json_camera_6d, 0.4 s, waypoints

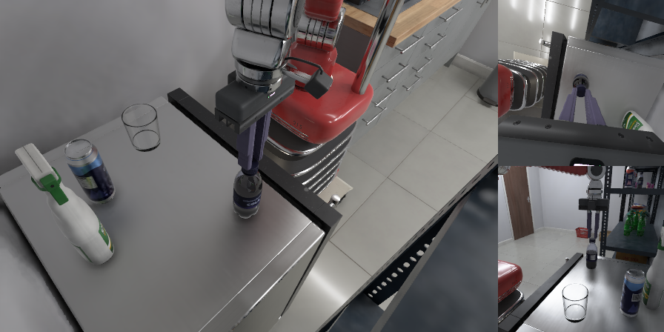R 3 -16 564, -7 63 78, -65 57 -51, 20. Camera 605, 6 -63 -78
{"arm": {"position": [0.003, -0.016, 0.564], "rotation": [0.759, 0.536, -0.369, -0.648, 0.565, -0.511], "gripper": 0.020}}

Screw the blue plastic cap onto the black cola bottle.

{"arm": {"position": [0.003, -0.012, 0.570], "rotation": [0.759, 0.536, -0.369, -0.647, 0.565, -0.511], "gripper": 0.012}}
